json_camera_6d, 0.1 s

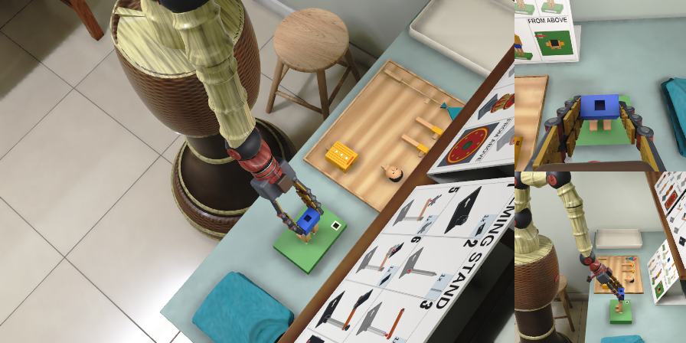R 118 114 1459, 54 65 53, -64 73 -25, 56. Base. Camera 1541, -12 -41 -91
{"arm": {"position": [0.118, 0.114, 1.459], "rotation": [0.549, 0.207, -0.810, -0.639, 0.729, -0.246], "gripper": 0.056}, "base": [0.000, 0.000, 0.000]}

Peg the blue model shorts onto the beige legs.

{"arm": {"position": [0.119, 0.114, 1.464], "rotation": [0.550, 0.207, -0.809, -0.639, 0.728, -0.248], "gripper": 0.046}, "base": [0.000, 0.000, 0.000]}
